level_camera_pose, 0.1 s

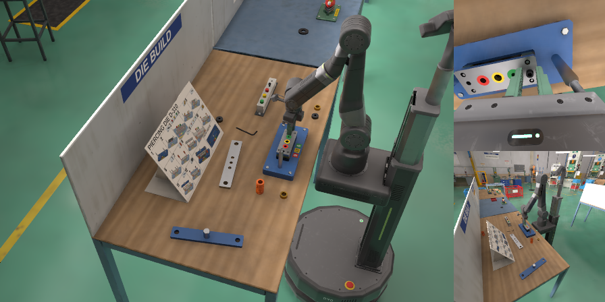R 253 1410 1486, 0 100 0, 44 0 90, 22. Base. Camera 1493, -1 72 70, 100 2 0
R563852621500600500544500590022 B500500500

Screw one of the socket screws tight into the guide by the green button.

R563852621500600500545500589000
